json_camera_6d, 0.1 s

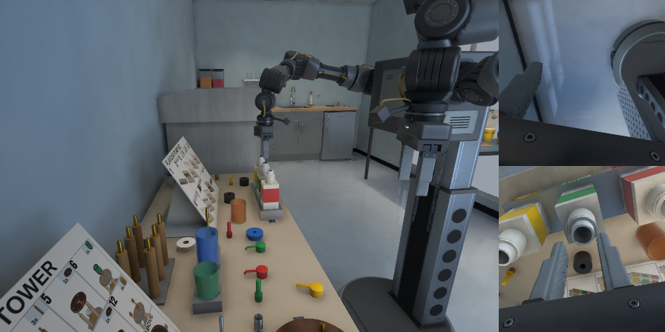R 63 -48 1080, 1 96 29, 7 29 -96, 31. L 323 30 532, 1 96 29, 19 -29 94, 78. Base. Camera 486, -1 -96 -29
{"right": {"position": [0.063, -0.048, 1.080], "rotation": [0.998, -0.025, 0.062, 0.067, 0.288, -0.955], "gripper": 0.031}, "left": {"position": [0.323, 0.030, 0.532], "rotation": [-0.981, -0.049, 0.188, 0.194, -0.287, 0.938], "gripper": 0.078}, "base": [0.000, 0.000, 0.000]}

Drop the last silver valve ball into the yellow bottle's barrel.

{"right": {"position": [0.064, -0.048, 1.080], "rotation": [0.998, -0.024, 0.062, 0.067, 0.288, -0.955], "gripper": 0.031}, "left": {"position": [0.323, 0.030, 0.532], "rotation": [-0.981, -0.049, 0.188, 0.194, -0.287, 0.938], "gripper": 0.078}, "base": [0.001, 0.000, -0.001]}
